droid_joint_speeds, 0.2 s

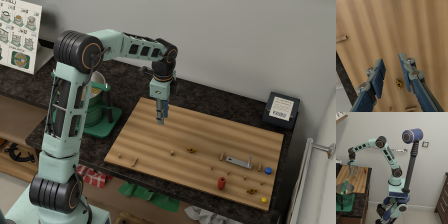R joints -6 28 -22 98 11 56 -112, 517 -93 966, -1 -1 -100, 100 5 -1, 29. Torso joints 337. Base. Camera -432 -477 2013, 66 25 -71, 38 -92 2

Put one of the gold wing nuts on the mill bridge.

[0.46, 0.26, 0.05, -0.07, 0.10, -0.19, -0.47, 0.79, 0.001, 0.000, 0.000, 0.00]
